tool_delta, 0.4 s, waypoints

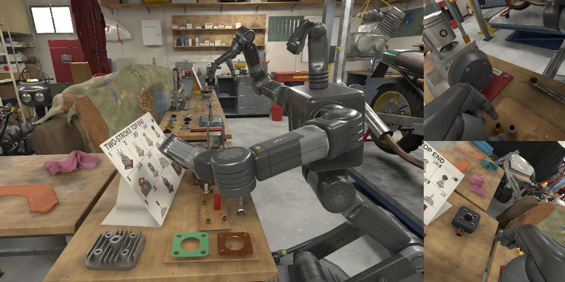R 52 121 1264, 0 100 0, -100 0 4, 96, tips 15 -12 123, 21 106 124, 4 106 125, -13 107 122, -28 104 102. L -25 469 845, 28 95 -13, -40 0 -91, 13, tips 15 -27 124, 15 -66 125, 6 -43 74, -10 -40 66, -21 -39 60. Base. Camera 499, -1 33 94, 100 2 0

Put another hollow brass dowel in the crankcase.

R500500500 L500500500500500500492t500494500i500505500m500499500r500500500l501500499 B500500500
